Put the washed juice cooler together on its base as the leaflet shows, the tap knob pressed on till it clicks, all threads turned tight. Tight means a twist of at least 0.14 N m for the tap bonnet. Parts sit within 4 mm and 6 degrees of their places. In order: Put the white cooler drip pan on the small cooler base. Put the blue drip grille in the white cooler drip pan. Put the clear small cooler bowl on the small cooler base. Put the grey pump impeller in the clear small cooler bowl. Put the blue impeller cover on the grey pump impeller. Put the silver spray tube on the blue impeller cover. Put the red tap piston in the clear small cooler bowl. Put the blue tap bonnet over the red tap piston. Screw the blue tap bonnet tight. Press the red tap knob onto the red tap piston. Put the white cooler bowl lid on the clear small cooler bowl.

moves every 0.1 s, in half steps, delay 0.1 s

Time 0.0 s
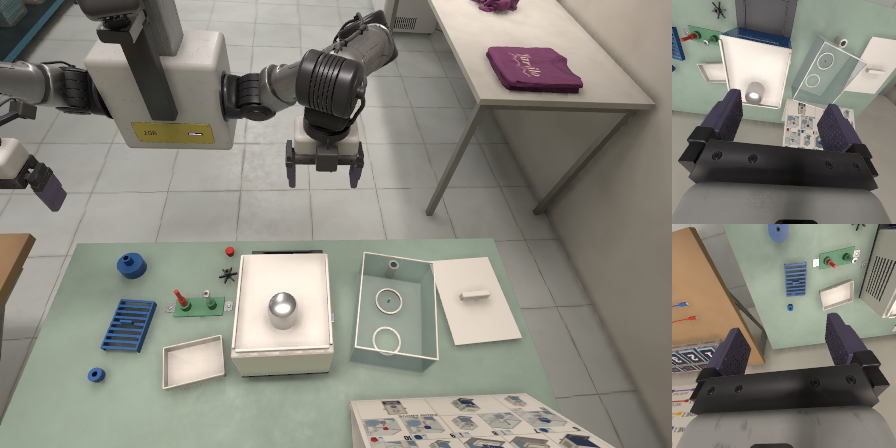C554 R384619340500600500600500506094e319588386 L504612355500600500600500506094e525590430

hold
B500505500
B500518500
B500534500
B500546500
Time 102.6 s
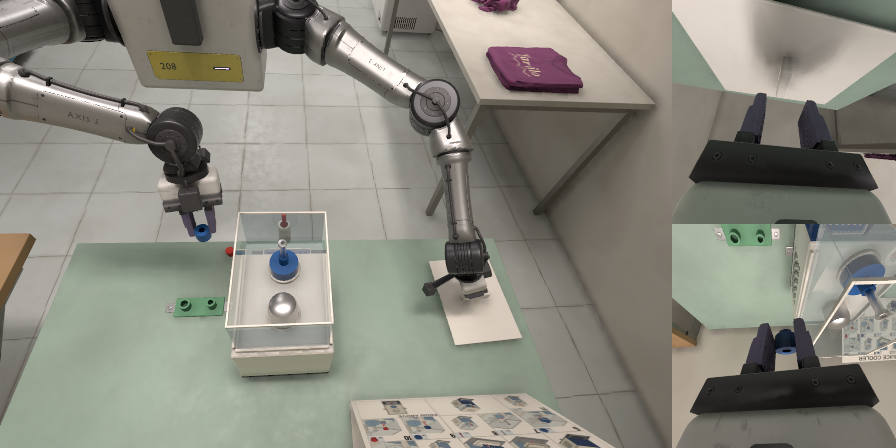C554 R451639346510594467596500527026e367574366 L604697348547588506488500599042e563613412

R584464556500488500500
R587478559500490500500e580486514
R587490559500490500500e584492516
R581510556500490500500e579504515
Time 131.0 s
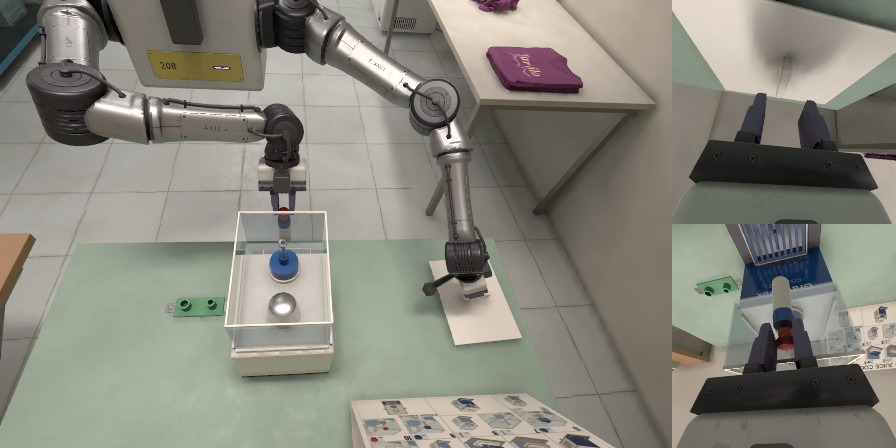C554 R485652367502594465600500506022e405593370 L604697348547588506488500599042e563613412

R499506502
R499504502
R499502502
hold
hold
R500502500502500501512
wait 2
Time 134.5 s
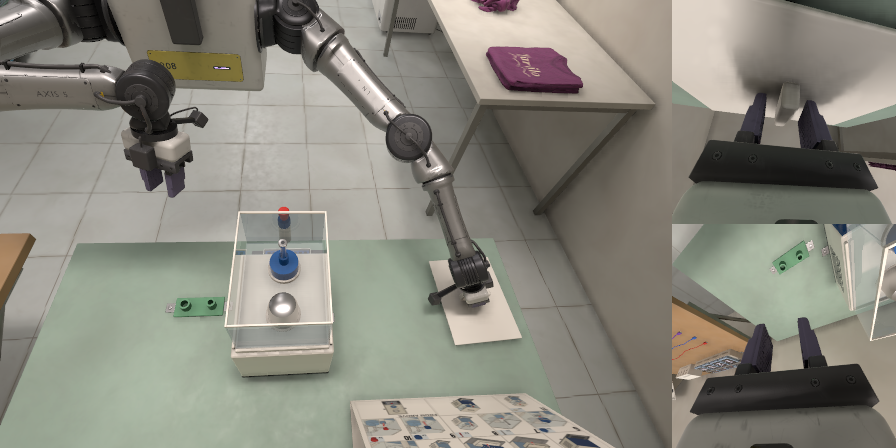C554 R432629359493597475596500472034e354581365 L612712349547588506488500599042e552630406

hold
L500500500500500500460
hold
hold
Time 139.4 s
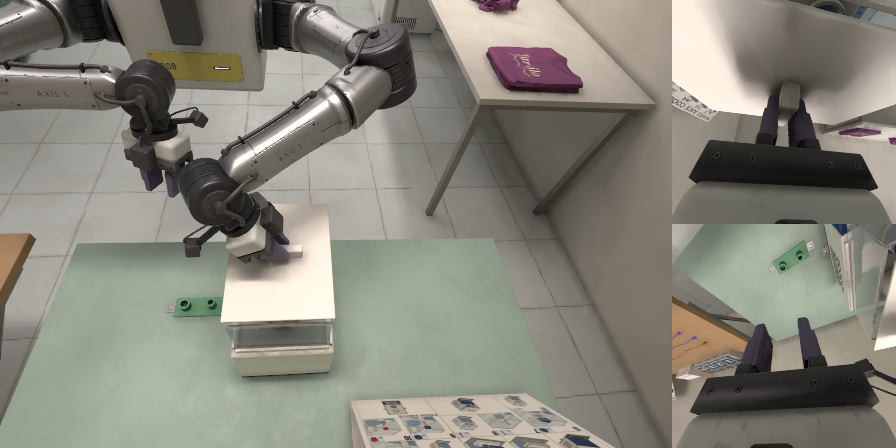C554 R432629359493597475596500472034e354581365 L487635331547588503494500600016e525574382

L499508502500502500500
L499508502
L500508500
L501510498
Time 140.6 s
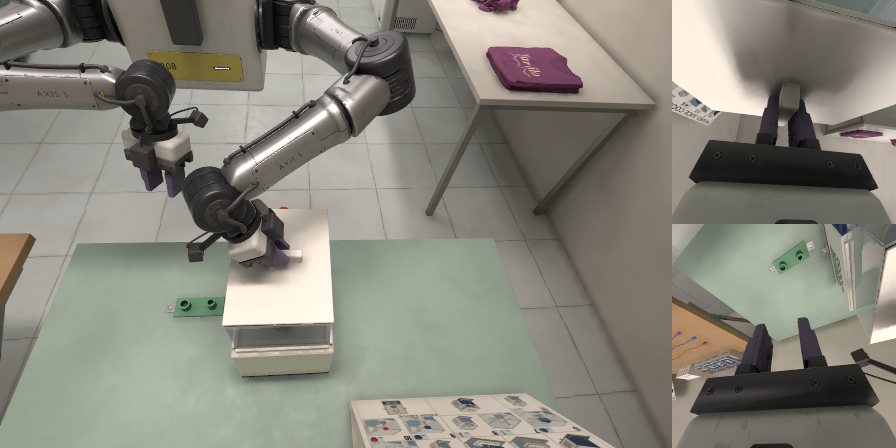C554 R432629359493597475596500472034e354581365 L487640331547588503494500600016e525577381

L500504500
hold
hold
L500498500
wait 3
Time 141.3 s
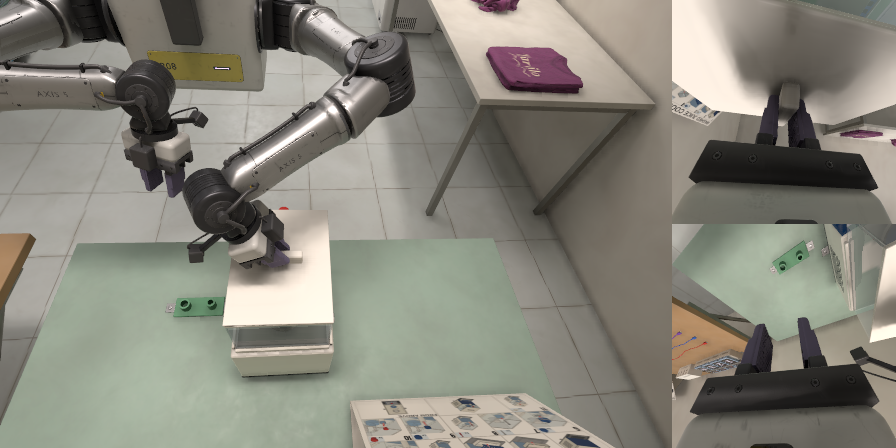C554 R432629359493597475596500472034e354581365 L487640331547588503494500600016e525577381

L500500500500500500534
hold
hold
hold
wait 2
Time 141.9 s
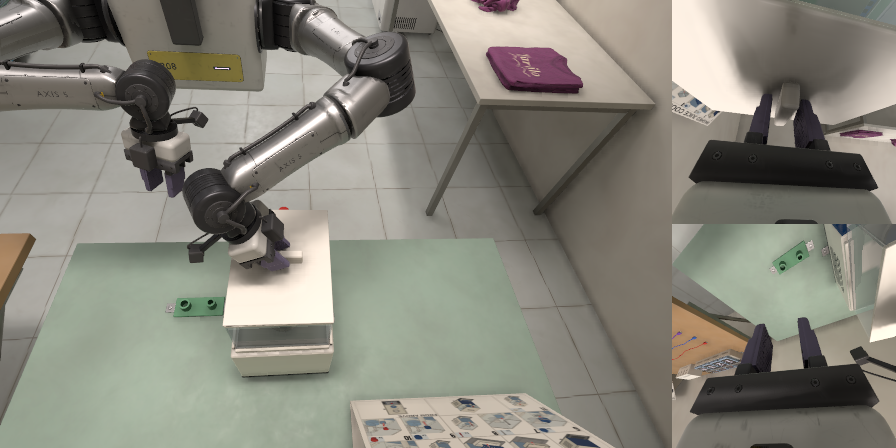C554 R432629359493597475596500472034e354581365 L487640331547588503494500600034e525577381

hold
hold
L497494500
L489480498
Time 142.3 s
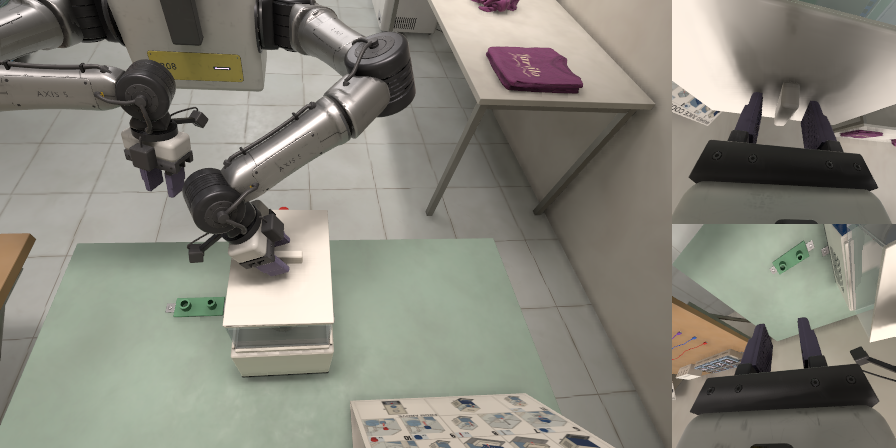C554 R432629359493597475596500472034e354581365 L487640331547588503494500600050e525577381

L483462498
L485446505
L493436515
L503430521e510456519
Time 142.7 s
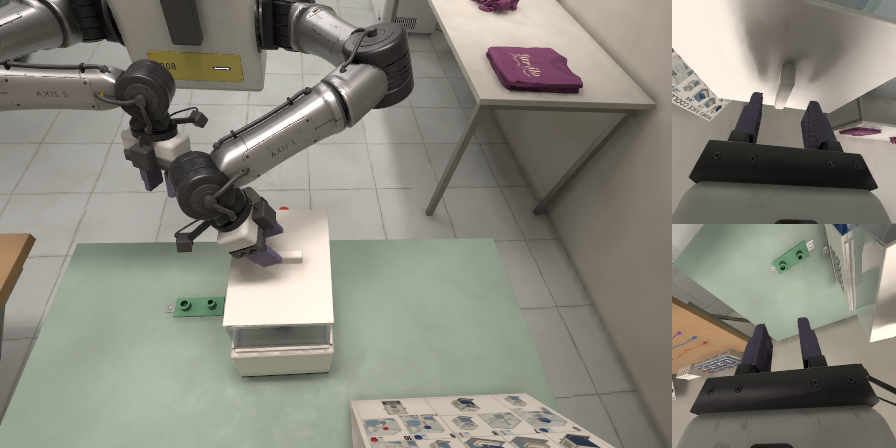C554 R432629359492597475596500472034e354581365 L484631332547588503495500600050e524574381

L507432522e508442525
L509438521e506444526
L508452518e507462522
L505468512
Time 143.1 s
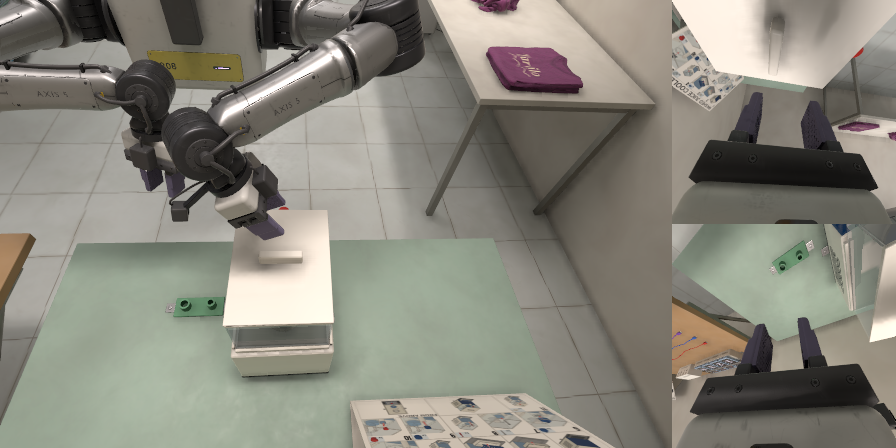C554 R432629359493597475596500472034e354581365 L485617337547588502495500600050e526563386

L502482507
hold
L500498500
hold
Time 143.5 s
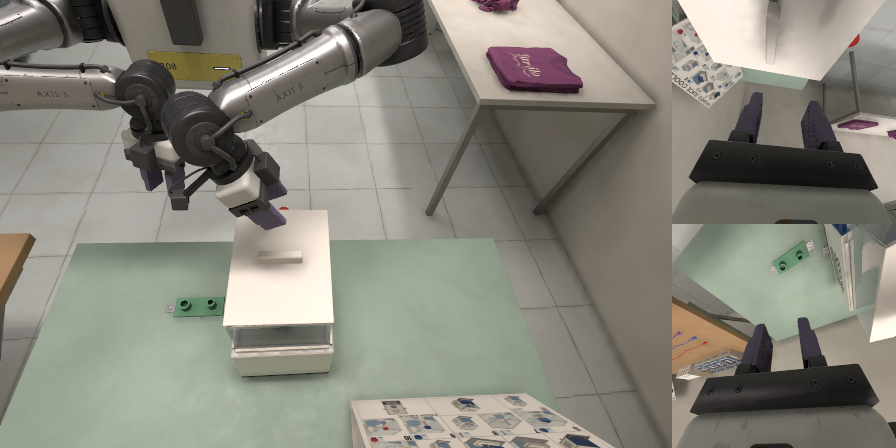C554 R432629359493597475596500472034e354581365 L486614338547588503494500600050e527560388

hold
hold
hold
hold
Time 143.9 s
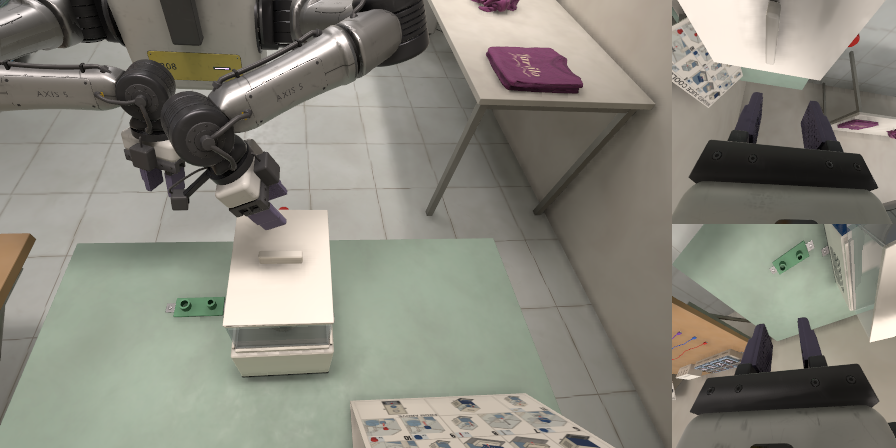C554 R432629359493597475596500472034e354581365 L486614338547588503494500600050e527560388

hold
hold
hold
hold
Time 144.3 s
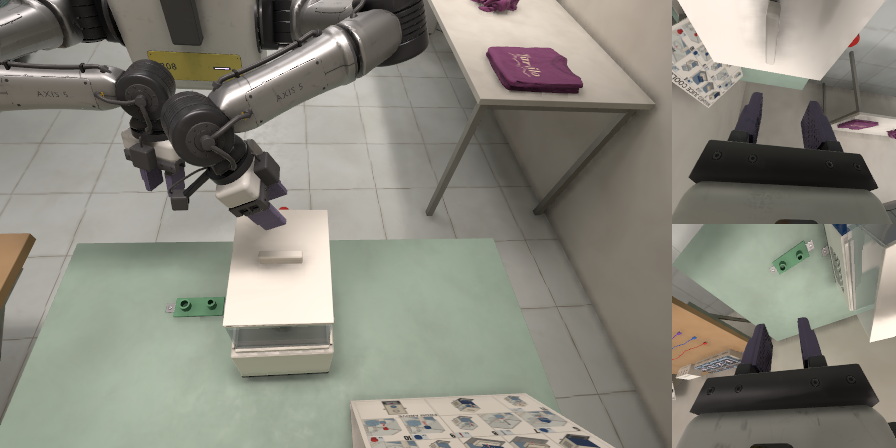C554 R432629359493597475596500472034e354581365 L486614338547588503494500600050e527560388

done
